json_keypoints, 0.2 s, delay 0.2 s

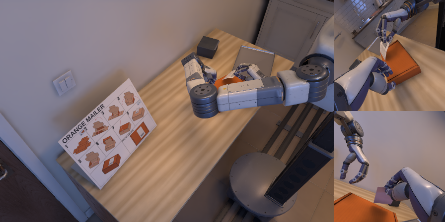R 396 -13 177, 83 4 -55, 55 -16 82, 0, tips 15 42 123, 21 51 126, 5 57 124, -12 57 121, -27 53 109. L 482 118 141, -7 0 -100, 24 97 -2, 22, tips 15 -28 124, 21 -65 126, 4 -66 125, -13 -67 121, -28 -68 109. Base. Camera 52 971 1103, 40 -48 -78, -77 -64 0
{"right": {"points": [295.7, -17.2, 243.3, 390.3, -11.3, 168.9, 401.3, -14.4, 185.3], "thumb": [14.9, 42.4, 123.3], "index": [21.3, 51.5, 125.6], "middle": [4.6, 56.7, 123.8], "ring": [-12.2, 57.1, 121.2], "little": [-27.5, 52.7, 108.8]}, "left": {"points": [489.9, 117.6, 260.4, 486.9, 138.0, 140.3, 476.5, 97.2, 141.0], "thumb": [15.4, -28.4, 124.2], "index": [20.8, -65.3, 125.6], "middle": [4.1, -65.7, 125.4], "ring": [-12.9, -66.8, 121.2], "little": [-27.8, -68.4, 109.3]}, "base": [0.0, 0.0, 0.000]}

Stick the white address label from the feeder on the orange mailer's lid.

{"right": {"points": [296.6, -4.0, 218.0, 392.5, 1.2, 145.3, 403.2, -1.8, 161.9], "thumb": [17.9, 53.4, 119.3], "index": [20.1, 40.9, 121.3], "middle": [4.6, 52.7, 121.8], "ring": [-12.1, 56.2, 121.2], "little": [-27.5, 51.7, 108.8]}, "left": {"points": [488.0, 111.9, 259.4, 485.0, 132.5, 139.3, 474.6, 91.4, 140.0], "thumb": [15.5, -28.1, 124.3], "index": [20.8, -65.5, 125.6], "middle": [4.2, -66.3, 125.5], "ring": [-12.9, -66.8, 121.3], "little": [-27.7, -68.3, 109.3]}, "base": [0.0, 0.1, 0.000]}
